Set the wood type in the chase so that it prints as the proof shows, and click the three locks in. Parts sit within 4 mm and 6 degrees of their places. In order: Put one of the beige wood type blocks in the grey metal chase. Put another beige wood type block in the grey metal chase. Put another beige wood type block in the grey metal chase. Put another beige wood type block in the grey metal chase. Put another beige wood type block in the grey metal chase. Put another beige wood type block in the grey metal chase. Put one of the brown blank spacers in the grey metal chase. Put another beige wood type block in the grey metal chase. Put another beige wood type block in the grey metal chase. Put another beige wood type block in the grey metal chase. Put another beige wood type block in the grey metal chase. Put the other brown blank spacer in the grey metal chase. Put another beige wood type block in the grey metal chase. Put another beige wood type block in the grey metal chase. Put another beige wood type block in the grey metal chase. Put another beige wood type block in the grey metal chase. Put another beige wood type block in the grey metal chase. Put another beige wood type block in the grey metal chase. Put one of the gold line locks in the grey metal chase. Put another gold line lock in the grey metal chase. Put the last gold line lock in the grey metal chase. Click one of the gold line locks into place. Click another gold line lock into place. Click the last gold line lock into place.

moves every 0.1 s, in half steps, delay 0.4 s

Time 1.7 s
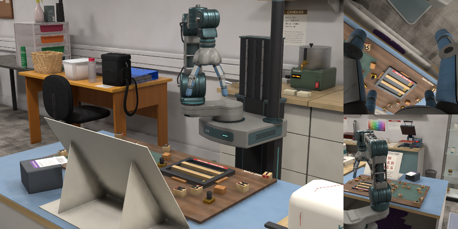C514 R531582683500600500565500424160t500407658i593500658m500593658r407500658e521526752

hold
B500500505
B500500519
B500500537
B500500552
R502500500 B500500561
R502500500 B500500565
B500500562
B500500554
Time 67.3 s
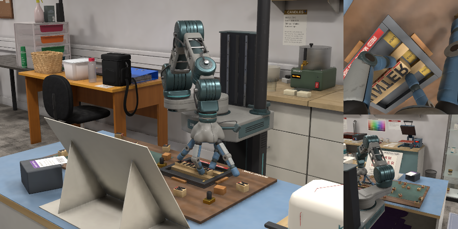C514 R527635612499600498432498426035t500473657i616500645m500527658r381500643e514529672

R513470450502560498500i503500497e507514474
R520482429502584498500i502500498
R522494415502598498500r499500499
R526500411500604498500i501500499
R524500413500604500500
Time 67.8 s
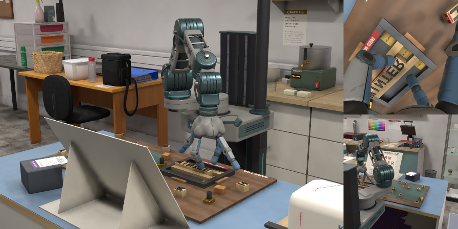C514 R528628608499600498421498439040t500471657i622500640m500529658r377500639e514529671

R520500421500596500500
R516500440500570500500
R509500464498544500500
R504500484498522500500
hold
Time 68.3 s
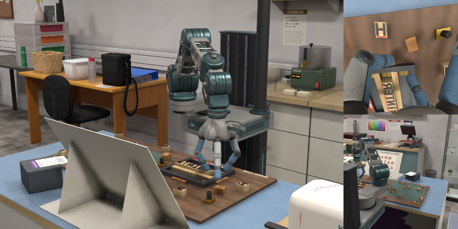C514 R534626586500600500403500524040t500470657i624500638m500530658r376500638e522539652

hold
hold
hold
hold
R498506500
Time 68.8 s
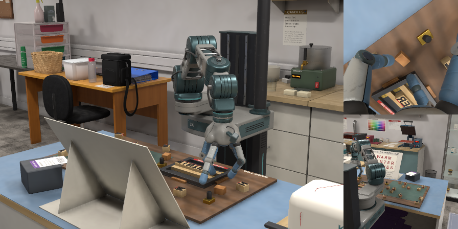C514 R536626579500600500414500551040t500470657i624500638m500530658r376500638e524541648

R496512500
R494524500500498500500
R494534500
R496538500e496522494
R498536500t500504500m500494499
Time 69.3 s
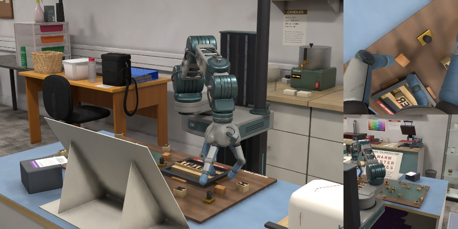C514 R536627579500600500414500551040t500470657i624500638m500530658r376500638e523542647

R498528500
R500520502t500504500m500494500
Rt500504500m500496500
Rt500504500m500496500
Rt500501499m500498499
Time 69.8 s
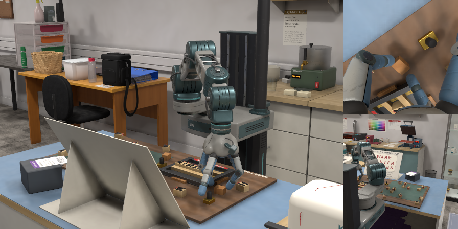C514 R535636579500600500414500550034t500473657i624500638m500526657r376500638e523546646

Rt500501499i497500503m500496498r503500503
Rr505500504
Rt500502500i496500504r506500505
Ri495500504m500497499r505500504
R500492500
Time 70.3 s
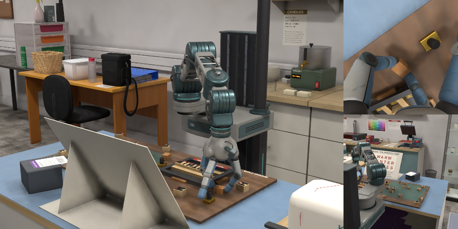C514 R535637579500600500414500550029t500475657i623500638m500523658r376500638e523546646

R500482500
R500468500t500503499i498500501r502500501
R496460502500498500500
R486458514500486500500
R473460531502472498500
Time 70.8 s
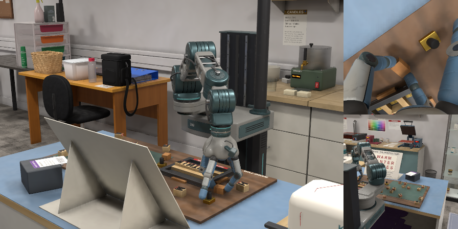C514 R535636579500600500414500550029t500475658i617500644m500523657r383500644e523546646

R453468553504452496500
R434480570504434494500
R424490582504424492500
R422496588504422492500e438474566
R422500588502420490500e438478570
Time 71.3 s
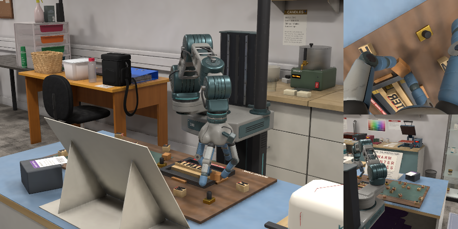C514 R529626585501600501405501532029t500475658i616500644m500523657r385500645e518538653

R422502588502420490500e442484570
R424504584500424490500e448484565
R432510576500430490500
R450516557500448492500
R469520535502468496500
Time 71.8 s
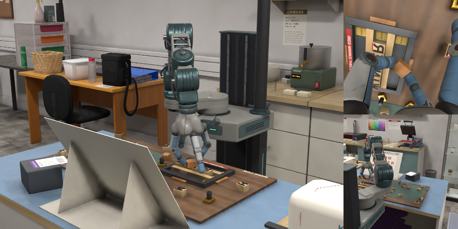C514 R509625608506600505408508461029t500475658i616500644m500523657r385500645e502531671

R486514516502484498500
hold
hold
hold
R500512498504500500500
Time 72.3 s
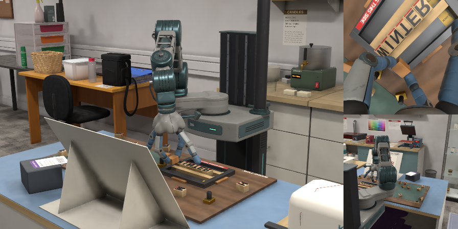C514 R498628621509599508432512427029t500475658i616500644m500523657r385500645e495530680

R500522496506500498500
R498524498
R496518500
R496510502
R498506502
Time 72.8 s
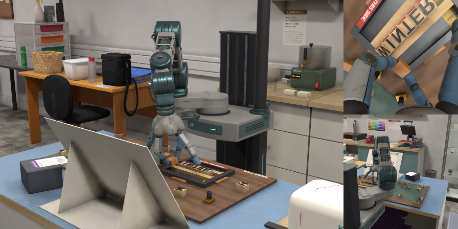C514 R498631621510599510433514428029t500475658i616500644m500523657r385500645e495531677

R498504500
R496502500498500502500
R498502502494500506500
R502504506490500510500
R502504506486500512500
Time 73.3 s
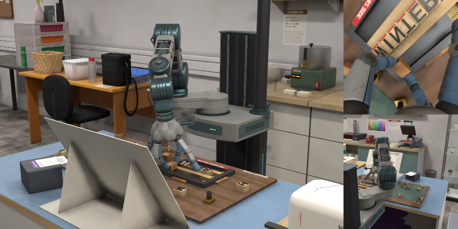C514 R497634621510599511433515428029t500475658i616500644m500523657r385500645e494533676

R500504506488500512500
R498502506492500508500
R498502504
R498502502
hold
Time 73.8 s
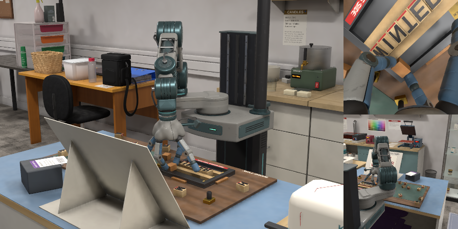C514 R496635622502600502432503427029t500475658i616500644m500523657r385500645e497530681

hold
Rt500502499m500498499
R500502500t500501500m500499500
Rt500499500m500501500
R500498500t500497500m500504500
R498496500t500496500m500505500
R498492498t500499500m500501500
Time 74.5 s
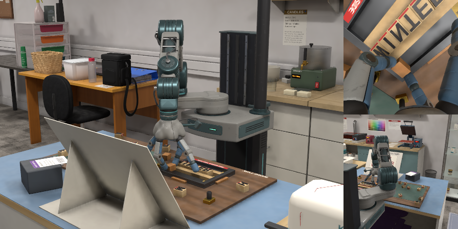C514 R496635623501600501432501427029t500475658i616500644m500523657r385500645e498529682

R500484498
R500478496t500502500i503500498m500499500r497500498
R498470484500504500500i505500496r495500496
R499466464500508500500i506500496r495500496
R498472430502514500500i505500496r495500496
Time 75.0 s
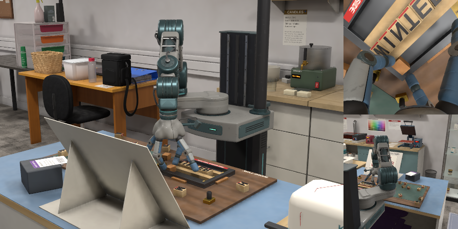C514 R496634622501600501432501427035t500472658i616500644m500527657r385500645e498529682

R497484404502520500500i504500497r497500498
R495494386500524502500r498500498
R495498382498526502500r498500498
R497500382498526502500e513568404
R495502380498526502500
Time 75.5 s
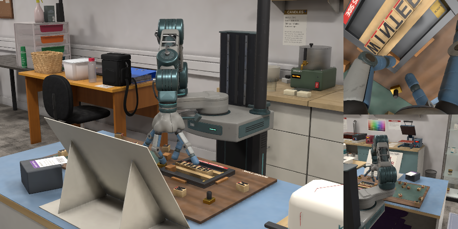C514 R495626612501600501426502432033t500474658i622500640m500526657r379500640e498531674

R495502384498524502500
R497502394498522502500
R498502422498516502500
R499500452498510502500
R499500478
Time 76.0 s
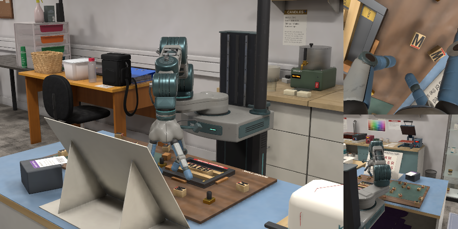C514 R494626581501600501413501451033t500474658i624500638m500526657r376500638e502549648

R500500492498502500500
R498500498
hold
hold
R500506498
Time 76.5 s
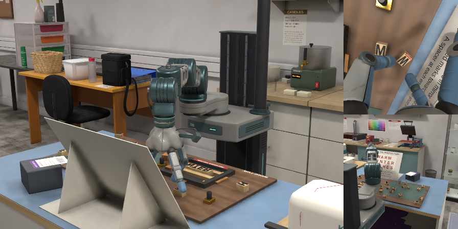C514 R494626566500600501408501461033t500474658i624500638m500526657r376500638e506560637

R498512498
R498522496500498502500
R496532496500496502500
R498538496
R498536498t500506500m500495500
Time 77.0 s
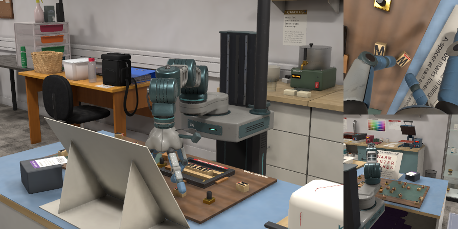C514 R493627566501600500408501461033t500474658i624500638m500526657r376500638e506560636

R500526498
R500516500t500506500m500495500
R498508500t500506500m500495500
Rt500501500m500495500
Rt500503498m500497498r500500501
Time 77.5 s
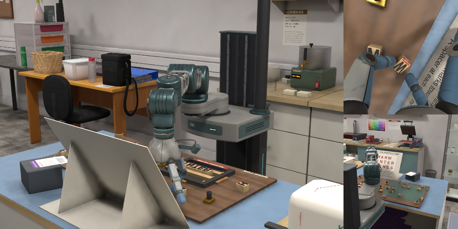C514 R493635565500600501409500460028t500477658i624500638m500524657r376500638e507565635

Ri498500502r501500502
Ri497500503r503500503
Rt500502499r505500505
hold
R500492500
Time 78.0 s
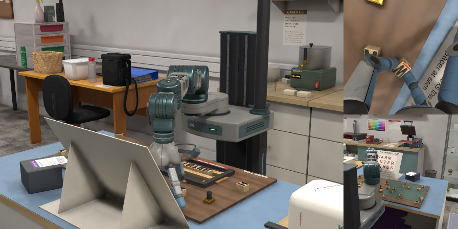C514 R492637565500600500408500460021t500481658i624500638m500521658r376500638e507565635

R500482500i499500501
R500472504
R500466510
R495466534498500500500
R490476560e464434565
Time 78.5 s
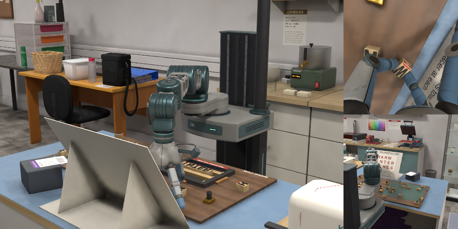C514 R493636565500600500409500460021t500481657i621500641m500521657r381500643e507564635

R486496578
R488516578498500498500
R495530552
R497530526
R500528508
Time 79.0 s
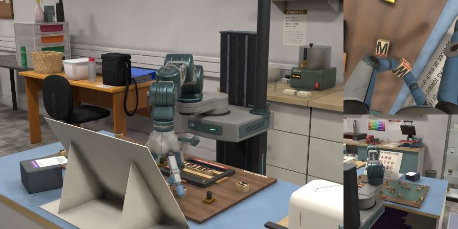C514 R491629573499600499409499460021t500481657i620500642m500521657r381500643e501552647

R500520502
hold
R500502500
hold
hold
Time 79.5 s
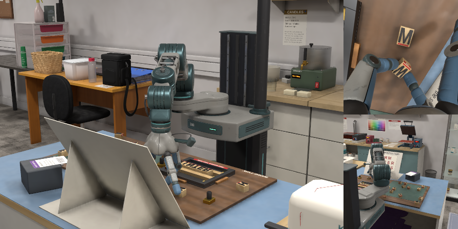C514 R490636583500600498409499460021t500481657i620500642m500521657r381500643e498549652

R500500500t500501500m500497499
R500502500m500499500
R500500500t500499500m500501500
R500496500t500497500m500503500
R500488500t500495500m500505500
R500478500500502500500t500490500i502500498m500508500r497500498
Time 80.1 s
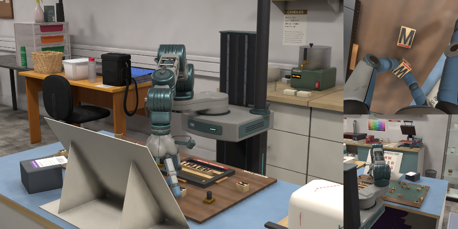C514 R490637583500600498409499460021t500481658i620500642m500521657r381500643e498549652

R500468500500508500500i503500497m500506500r496500497
R500460500500518500500t500495500r496500496
R500462500500542500500i503500498r497500497
R500470500500568500500r498500498
R502484498500588498500
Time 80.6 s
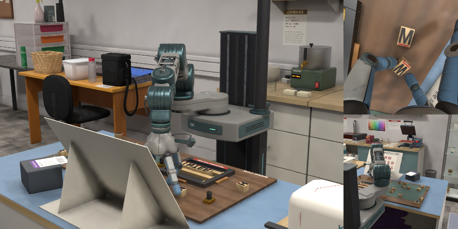C514 R490634583500600498408499461035t500473658i621500641m500528657r380500642e499547653

R504494498502598498500r499500499e504498496
R502500498502602498500
R502500498502602498500
R502498498500598500500
R502500498500588500500e502502496
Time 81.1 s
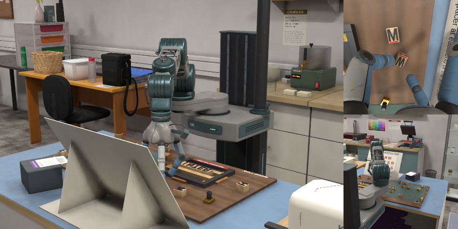C514 R491626583500600498401500515040t500470658i624500639m500530657r377500639e500544653

R502500498500566500500
R500500500500542500500
R502500500500520500500
hold
hold
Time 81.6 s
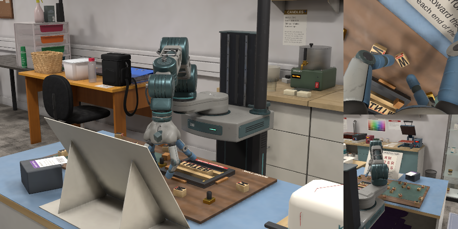C514 R491626582500600500448500585040t500470658i624500639m500530657r376500638e501544652

hold
hold
R498504500
R496512502
R494524504
R494532506
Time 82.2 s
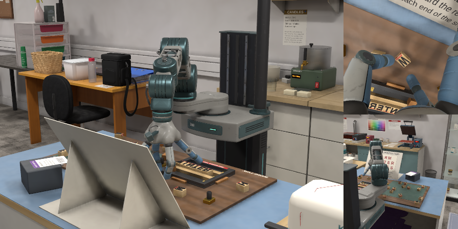C514 R491626582500600500459500591040t500470658i624500639m500530657r376500638e501543652

R496536504
R498534502t500505500m500495500
R498528500
R498518500t500505500m500495500
R500508500t500505500m500495500
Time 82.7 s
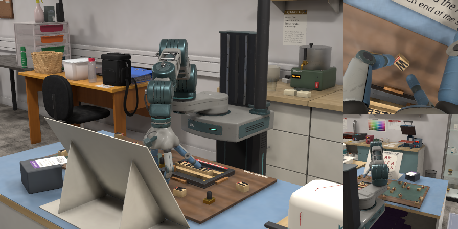C514 R490633583500600500459500591040t500470658i624500639m500530657r376500638e500545651

Rt500505500m500495500
Rt500502499m500498499
Ri499500501m500497498r502500502
Ri497500502r503500503
Ri497500503
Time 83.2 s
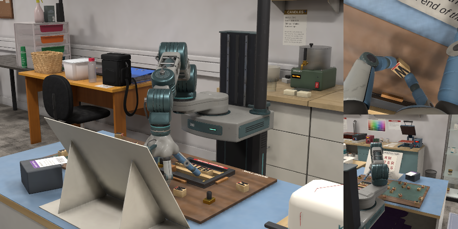C514 R490637583500600500459500591029t500477658i624500639m500525658r376500638e500547650

R500498500i497500503r503500502
R500490500i495500504
R500482500i498500502r502500501
R500470500r504500503
R500460502500498500500i499500501r503500503
R504456510502484498500i500500499
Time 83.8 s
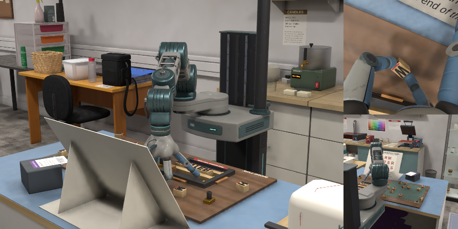C514 R490636583500600500459500591029t500476657i620500642m500524657r380500642e500547650

R507460520502466498500
R511470534502442496500
R517480546504422494500i498500502r499500499e491480538
R518490557504410492500i499500501
R518496559502404492500
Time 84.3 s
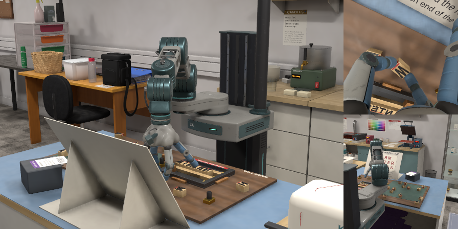C514 R491627585500600500449500586029t500476657i618500643m500524657r383500645e500542654

R520498559502404490500i499500501r501500501
R520500557502404490500
R518500559500404488500
R520502559498404488500r498500498e491494544
R519504555498408486500e491494538
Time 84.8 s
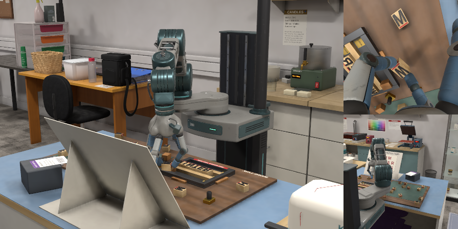C514 R496624599505600504402504522029t500476657i617500644m500524657r383500644e498535664

R517512550498416488500e495496528
R513518536498438490500
R509518524500462494500
R504512512500482496500
hold
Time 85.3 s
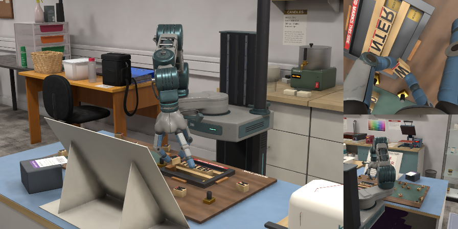C514 R501625614509599509420513441029t500476657i616500645m500524657r382500643e497533674

hold
hold
hold
R500512498502502502500
R500522496
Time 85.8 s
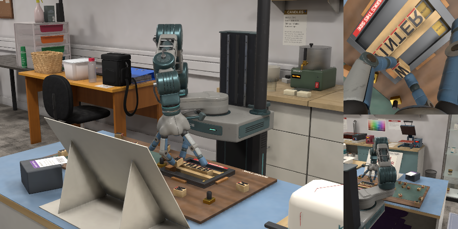C514 R502628617511599510433515428029t500476657i616500645m500524657r381500643e496533676

R500524498
R498518500
R498510502
R496508502
R496504502
R496502500498500502500
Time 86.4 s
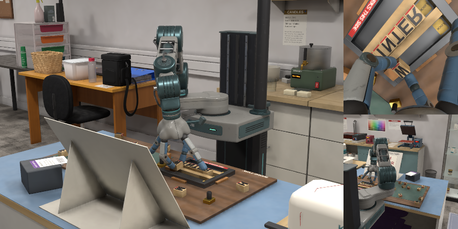C514 R502632617510599511432515428029t500476657i616500645m500524657r381500643e497535674

R500502502494500506500
R502504504488500510500
R502506506486500512500
R500506508488500512500
R498506506494500508500
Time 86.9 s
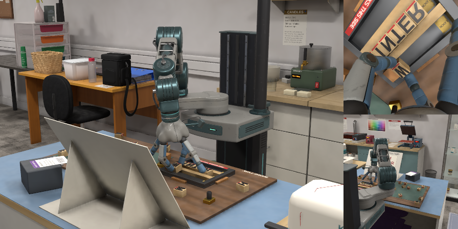C514 R501633617509599510432513428029t500476658i616500645m500524657r381500643e497535675

R498504504
hold
hold
hold
Rt500501500m500499500
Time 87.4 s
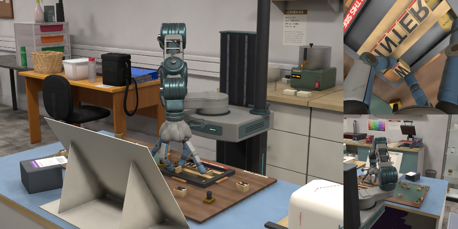C514 R501635618501600501431501427029t500476658i616500645m500524657r381500643e500532679

R500502500t500499500m500499500
Rt500498500m500502500
R498500500t500496500m500504500
R498496500t500497500
R498492498t500499500m500501500
R500484498t500496500m500502500
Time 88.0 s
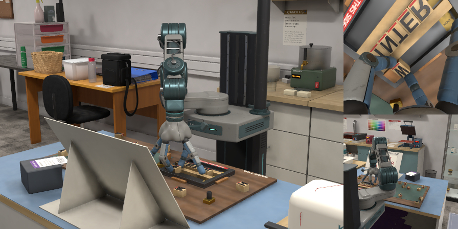C514 R501635618501600501431501428030t500475658i616500645m500524657r381500643e500532679

R498478502500498500500t500497500i502500498m500502500r498500499
R492468516500494500500i505500496r497500497
R481464533500490500500i506500495m500502500r496500496
R464472559500482500500i505500496
R450482583500474500500i503500497r497500497
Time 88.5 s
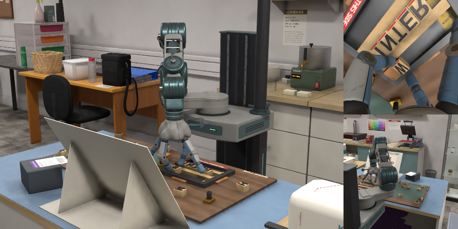C514 R501633618501600501431501427037t500471657i616500645m500528657r381500643e500531680

R443492598500470500500e478474585
R439496604500468500500e480478587
R439500606500468500500i501500499
R437500604500468500500
R439500604502468500500
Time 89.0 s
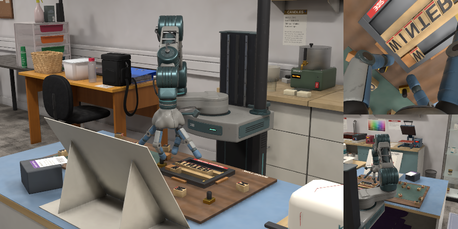C514 R492626632501600500444501417041t500470658i623500639m500530657r377500639e496524697

R439500604502468500500
R437500604502468500500
R437500604500468500500
R441500600500468502500
R447500591502472502500
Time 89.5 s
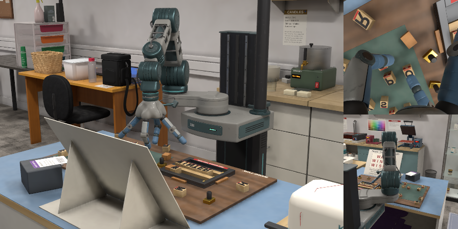C514 R476626660501600500471500404041t500470658i624500638m500530657r376500638e492518718

R462500567502480500500
R475500541502488500500
R487500520
hold
hold
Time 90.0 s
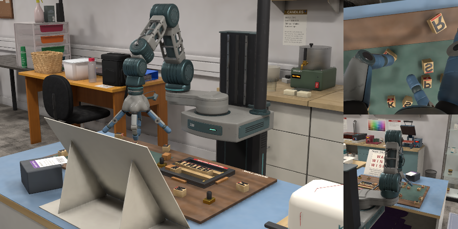C514 R461626686500600500498500400041t500470658i624500638m500530657r376500638e491515734

R500500498500500500500
hold
R502504498
R502510498
R504522494500502500500
R504532492500504500500
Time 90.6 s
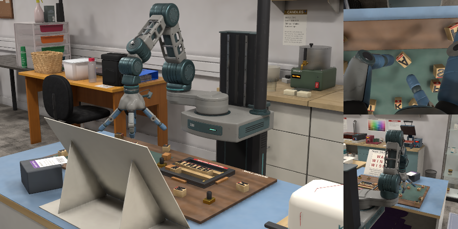C514 R459626690500600500502500400041t500470658i624500638m500530657r376500638e491515735

R504536494
R502532498t500505500m500496500e490514486
R502524500e494514492
R500516500t500505500m500496500
R500508498t500505500m500496500
